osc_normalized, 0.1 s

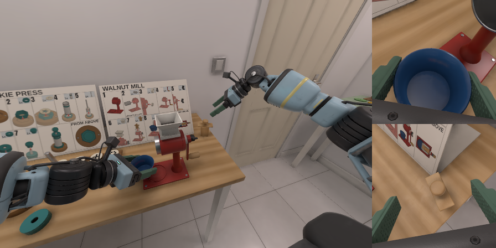R 660 -338 166, 40 54 -74, 80 -60 -1, 95. L 532 12 63, 46 -68 -57, -83 -55 -1, 84. Base. Camera 204 -30 434, 78 -28 -55, -34 -94 0

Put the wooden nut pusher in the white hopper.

[0.003, 0.000, -0.004, 0.000, 0.000, 0.000, -0.72, 0.000, 0.000, 0.000, 0.000, 0.000, 0.000, -0.46, 0.000, 0.000, 0.000]
